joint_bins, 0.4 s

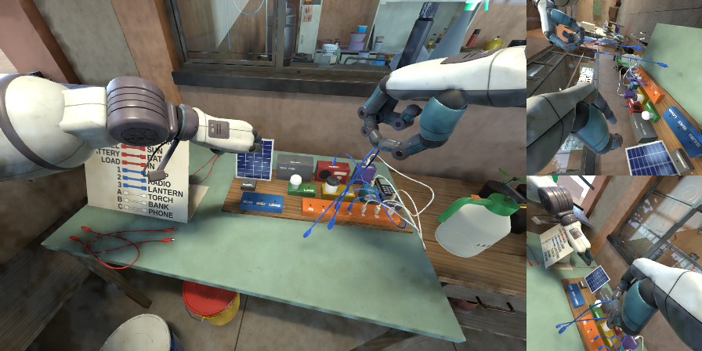R joints 127 71 -68 142 80 -66 39, 534 -145 411, 25 9 -96, 76 60 26, 0, tips 24 49 134, 28 65 136, 9 56 79. L joints 123 68 -89 135 62 -36 -18, 645 118 307, 73 -6 -69, -4 99 -13, 11, tips 21 -36 153, 23 -81 155, 8 -54 93. Torso joints 408. Base. Camera 229 11 587, 75 10 -66, 14 -99 0

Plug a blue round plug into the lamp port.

153 107 129 128 113 80 195 0 128 128 128 128 128 128 128 128 128 130 128 129 128 130 127 128 24 128 128 128 128 128 128 128 128 128 125 128 128 128
